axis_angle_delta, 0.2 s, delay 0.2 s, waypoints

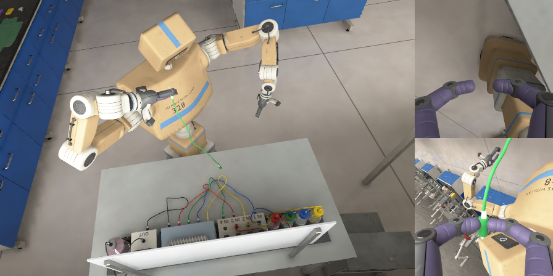R 242 -173 667, 9 87 -49, -76 -26 -60, 6, tips 0 -12 129, 0 11 130. L 337 294 172, -13 -3 -99, 24 -97 0, 21, tips 0 19 130, 0 -19 131. Base. Camera 780 -539 1312, -41 38 -83, 77 64 -9

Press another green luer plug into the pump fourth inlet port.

right position: 0.1 -0.1 0.6; rotation: 0.77 -0.64 0.06 1.1; gripper: 0.0; thumb: 0.0 1.7 -1.3; index: 0.0 -2.9 -2.4
left position: 0.0 0.1 0.0; gripper: 2.2; thumb: 0.0 0.0 0.0; index: 0.0 0.0 0.0
base: 0.0 0.0 0.1
